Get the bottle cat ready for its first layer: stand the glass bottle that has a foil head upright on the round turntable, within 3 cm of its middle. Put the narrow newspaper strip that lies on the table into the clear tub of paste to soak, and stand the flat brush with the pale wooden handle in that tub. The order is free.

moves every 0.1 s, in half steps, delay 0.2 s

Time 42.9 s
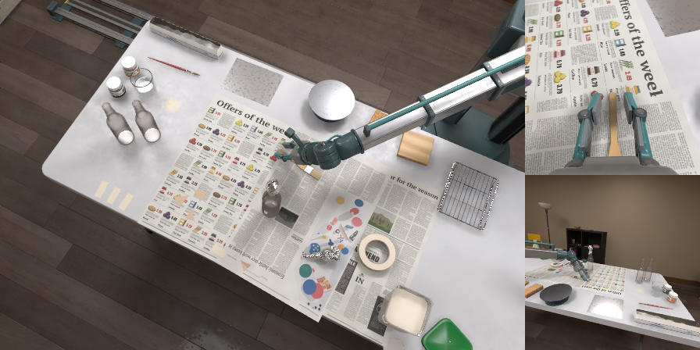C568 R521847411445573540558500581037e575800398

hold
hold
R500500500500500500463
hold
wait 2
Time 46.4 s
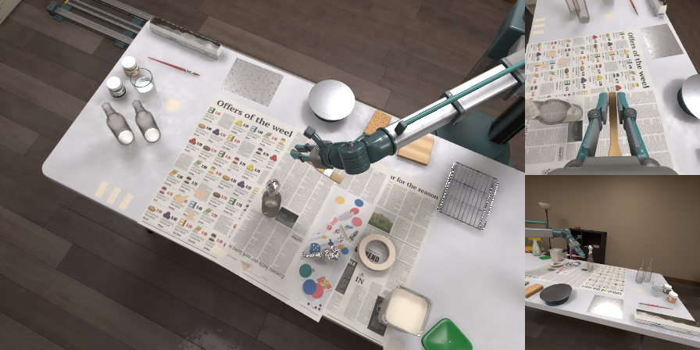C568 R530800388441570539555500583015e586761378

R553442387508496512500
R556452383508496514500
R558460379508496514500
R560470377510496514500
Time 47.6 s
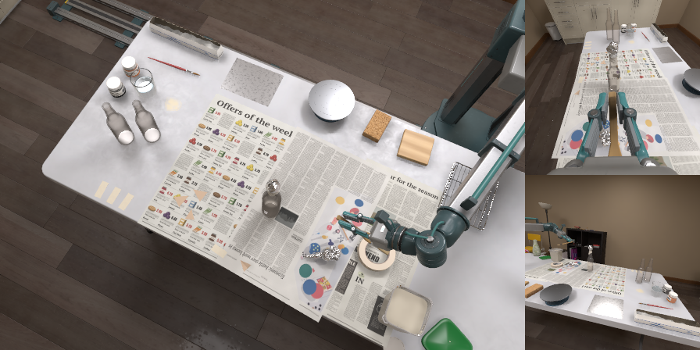C568 R560781327423546544549500587015e620756321

R560498377514496526500
R556498385514496526500
R549498395514496524500
R541498413512496522500
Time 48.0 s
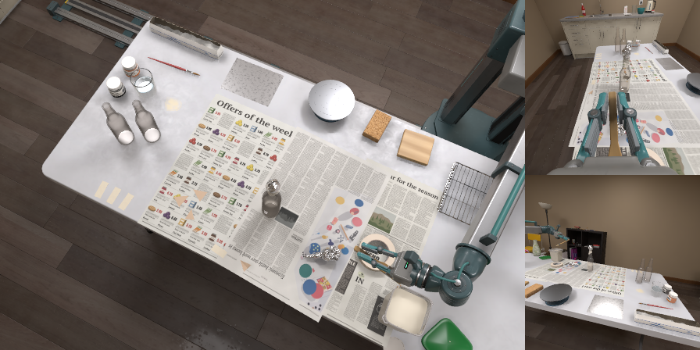C568 R570780306416530545547500588015e632764301

R533498432510498518500
R521498458
hold
hold
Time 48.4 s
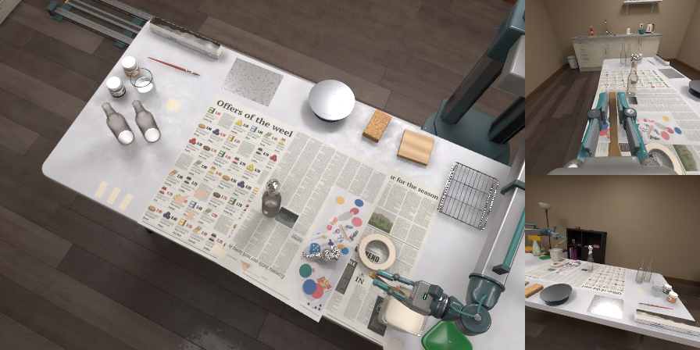C568 R578780290412515545546500589015e640771286

hold
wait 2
R508520496
R516540492
R526564488
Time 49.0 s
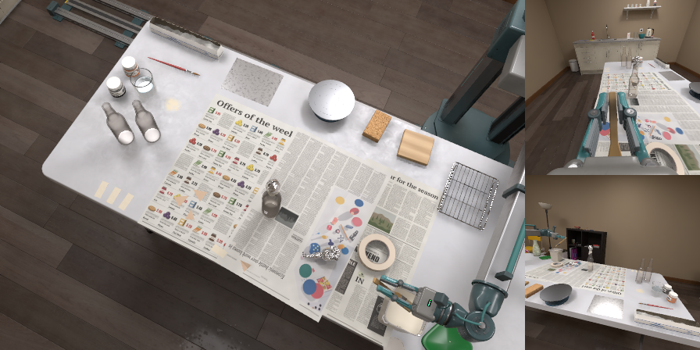C568 R579780288412512545546500589015e642772284

R530576486
R532582484
R532582482
R530574484
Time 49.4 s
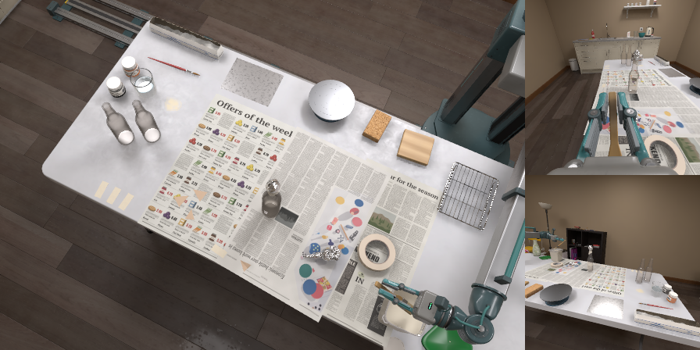C568 R583789286412512545546500589015e645780282

R526564486
R520554490
R516544490
R512530494
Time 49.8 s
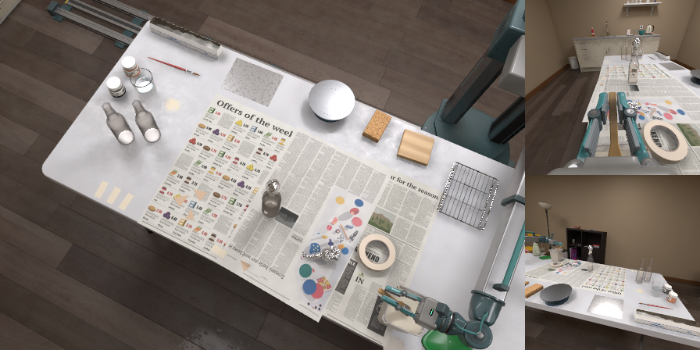C568 R588802283412512545546500589015e649792280

hold
hold
hold
hold
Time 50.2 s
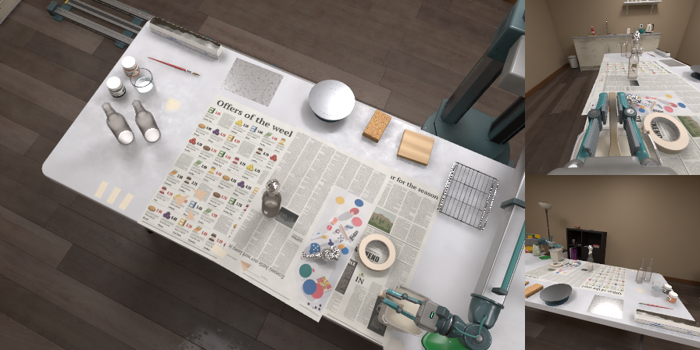C568 R590808282412512545546500589015e651797279

R500500500500500500525
hold
hold
hold
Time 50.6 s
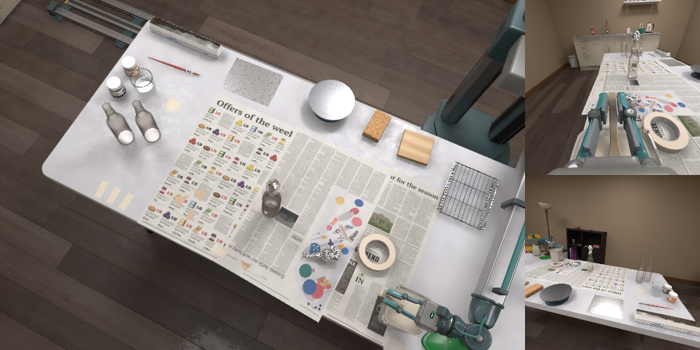C568 R590808282412513545546500589015e651797279

hold
hold
hold
hold
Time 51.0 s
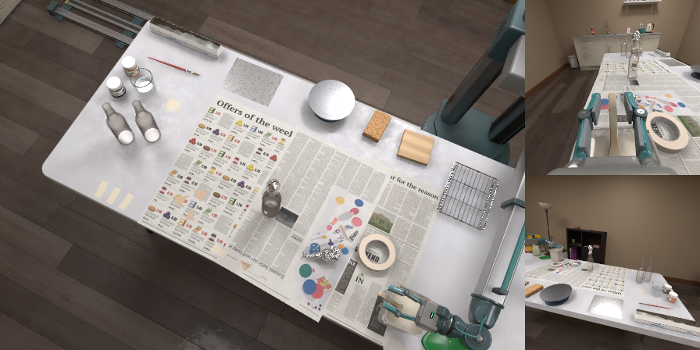C568 R590808282412513545546500589038e651797279

R506472496
R510444494
R512412500
R502404514498498498504
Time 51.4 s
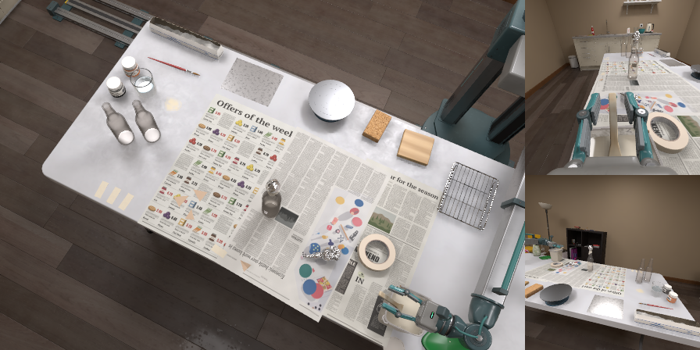C568 R590807282412513545546500589040e652796278

R473422544494494490500
R441454575492490484517
R419484597490486478500
R409502605490486478517
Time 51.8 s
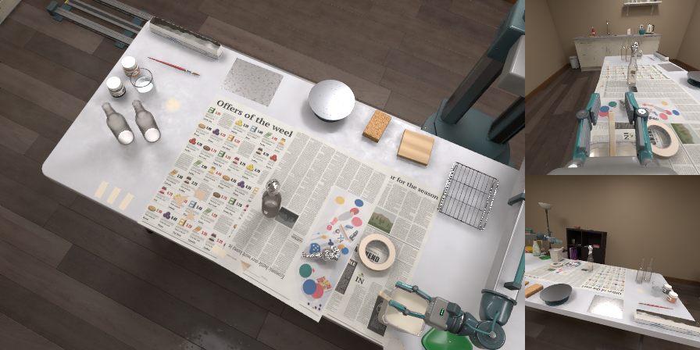C568 R591792284412515544545500589043e652782281

R409508607490484478500
R409512607490486478513
R409514607492486478500
R409514605492486480500
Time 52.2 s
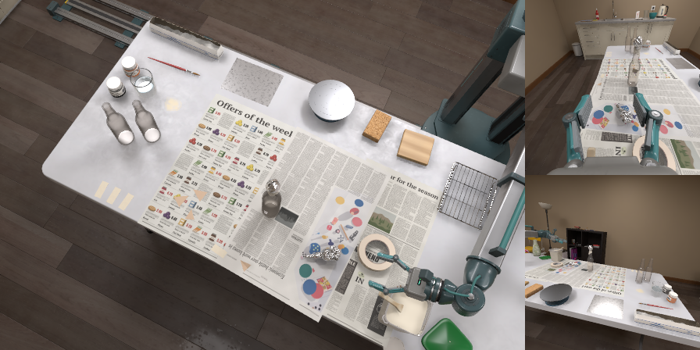C568 R576791301411528536537500593069e640774301

R409512607494486480500
R409512607494486482500
R409512607494486482500
R409512607494486484500
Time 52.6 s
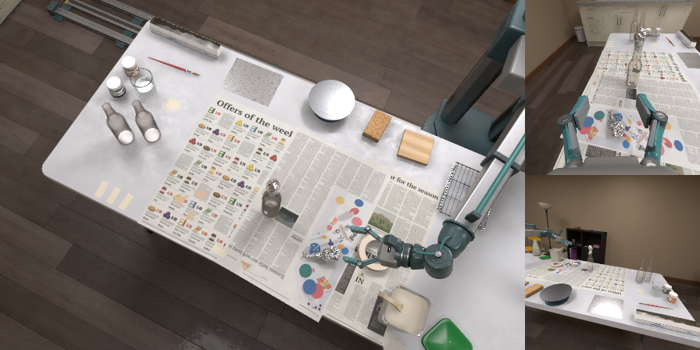C568 R560793319413541527530500595075e626770323

R409512607496484486500
R409512605498484488500
R415510599498486490500
R423508589498488492500
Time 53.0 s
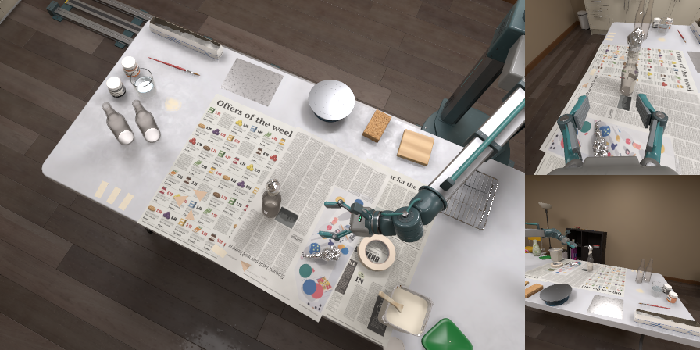C568 R544795337416550519521500598075e611767344

R437508575498490494500
R451506557
R470504536500496498500
hold
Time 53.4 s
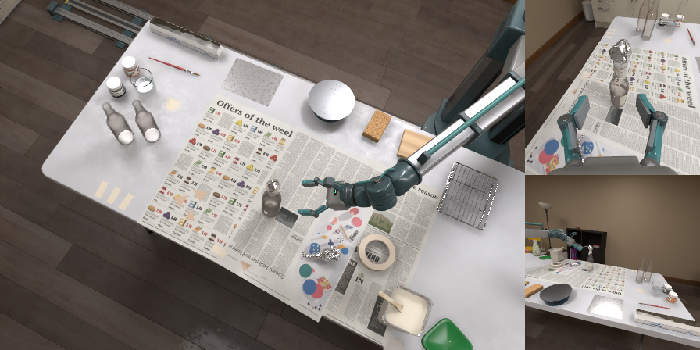C568 R531797353417555512514500599075e598766361

hold
hold
R484512504
R466526506500500500497
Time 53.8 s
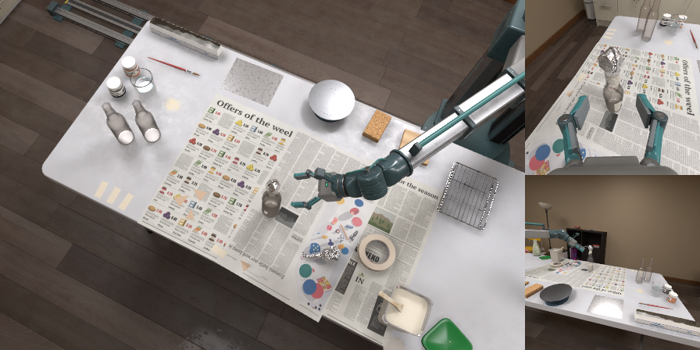C568 R527797357417556510512500599075e594766366

R444540507
R434546509
R432542509500500500490
R436534509500500500483
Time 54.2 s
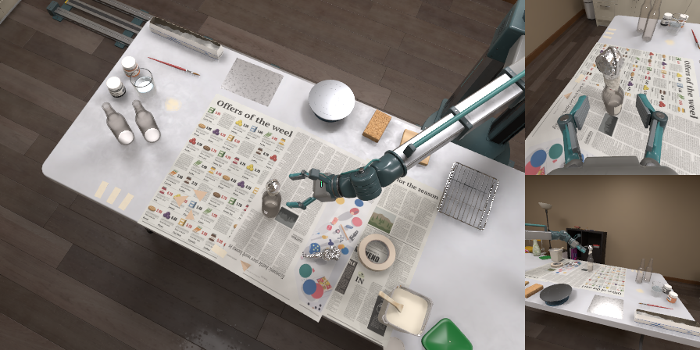C568 R522801358417556510512500599073e590769366

R442526507
R452520507
R470510504
hold
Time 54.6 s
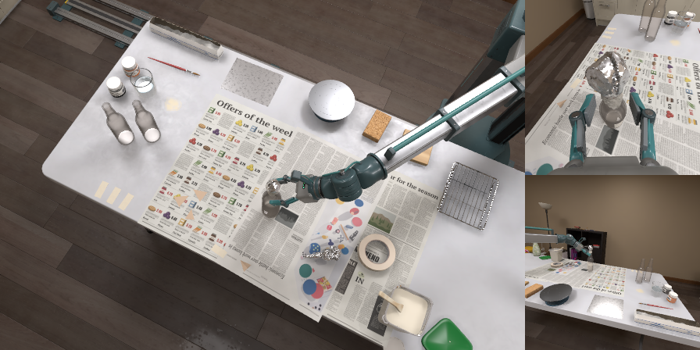C568 R511807360417556510512500599055e579775367

hold
R500500500
hold
hold
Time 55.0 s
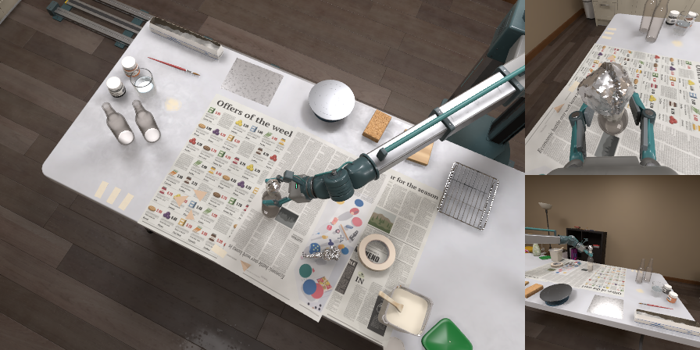C568 R507809360417556510512500599055e576776367

R500500500500500500460
R500500500500500500460
R500500500500500500460
R500500500500500500460
R500500500500500500460
R500500500500500500466
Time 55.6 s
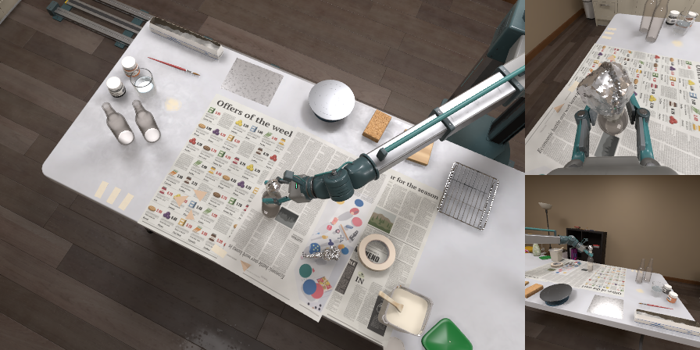C568 R507809360417556510512500599037e576776367

hold
hold
R500490500
R500472500
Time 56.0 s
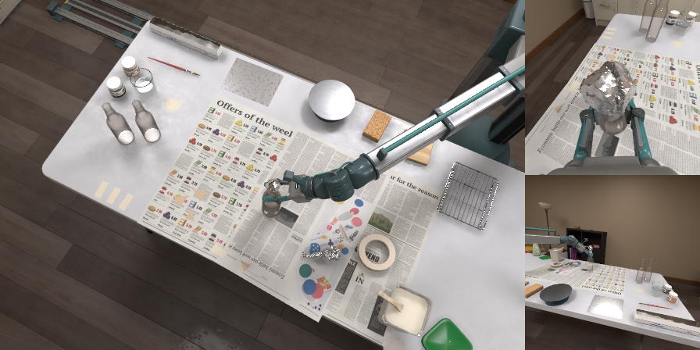C568 R507809360417556510512500599033e576776367

R500446500
R500422500
R500406500
R500398500
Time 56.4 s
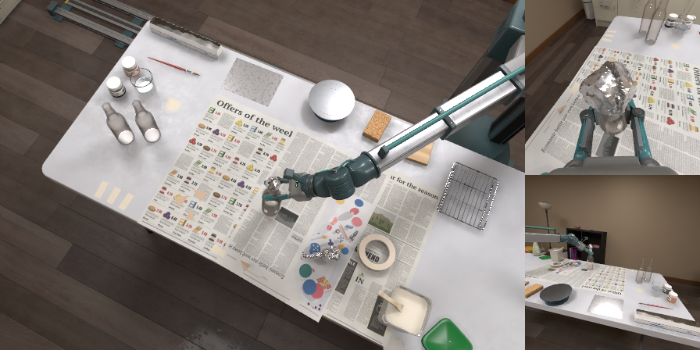C568 R507803360417556510512500599033e576772367

R500404500
R500420500
R500444500
R500468500
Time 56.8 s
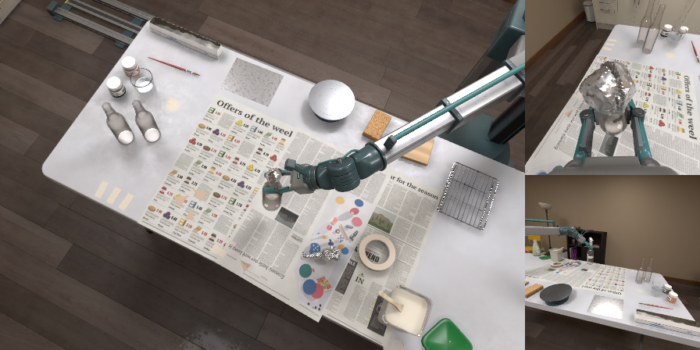C568 R507787360418556510512500599033e575758367

hold
hold
hold
R514498522500502500500
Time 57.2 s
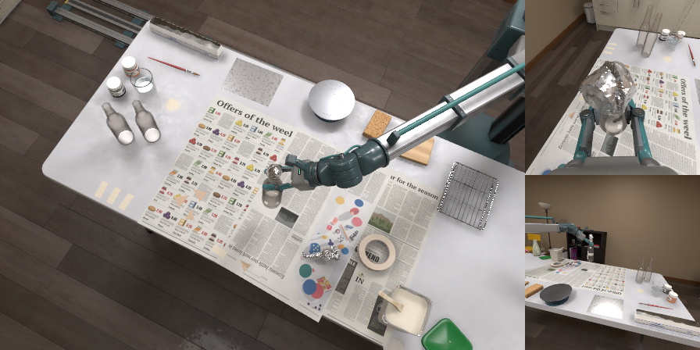C568 R507782360418556510512500599033e575752367

R527500548
R545498577500504500500
R555498595500506500500
R563498607500508500500
R566500615500508500500
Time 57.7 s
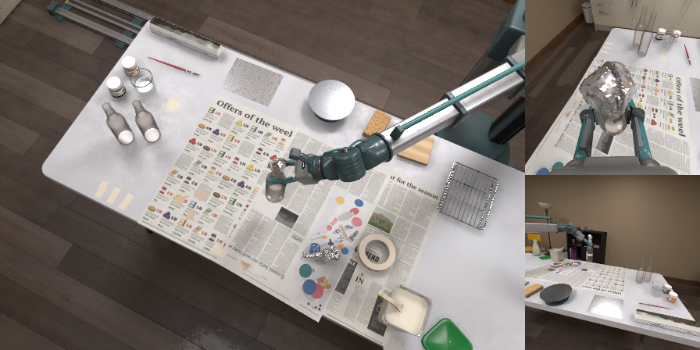C568 R511782366418556511513500599033e579752373

R568500619500508500500
R568500621500508500500
R568498621500508500500
R568498621500508500500
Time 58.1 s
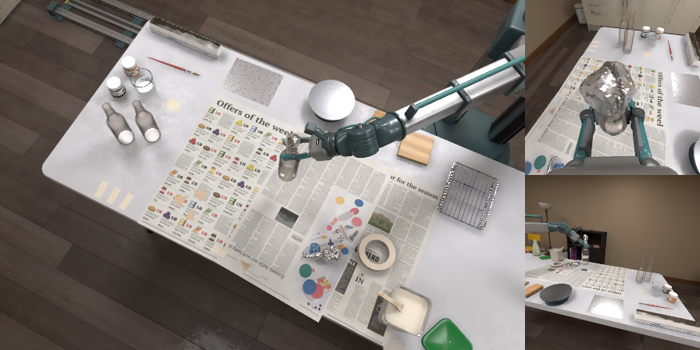C568 R521782385418556514517500598033e590752389

R568500621500508500500
R568500621500508500500
R570500621500508500500
R570498621500508500500
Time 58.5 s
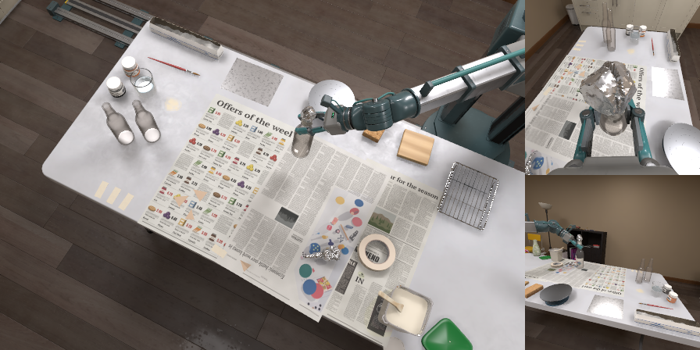C568 R533781406419556518522500598033e602752406

R570498621500508500500
R568498621502508500500
R568498621502508500500
R566500617500506500500
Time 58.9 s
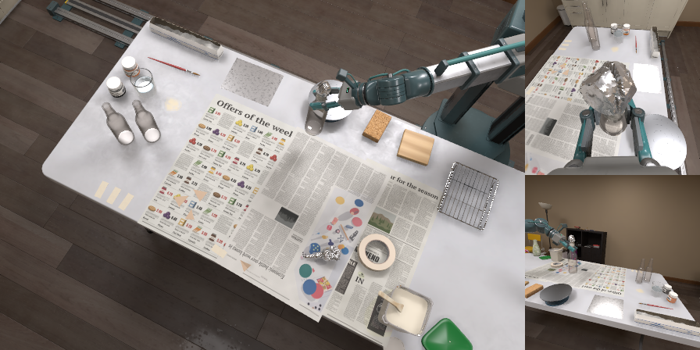C568 R545781427420556521526500597033e614752423

R563500609500506500500
R557498599500506500500
R547498581500506500500
R537498564500506500500
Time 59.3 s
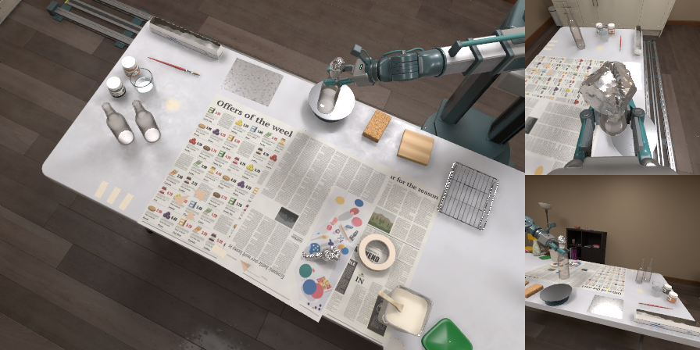C568 R556782447420555524529500596033e626753439

R523500540
hold
hold
hold
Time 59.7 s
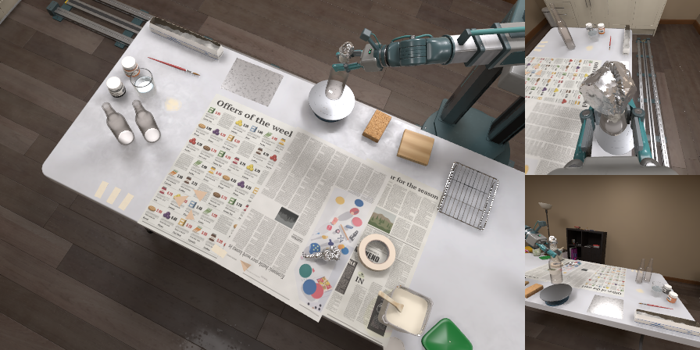C568 R563781459421555527532500595033e632753448

hold
R500524500
R500548500
R500564500
R502562500
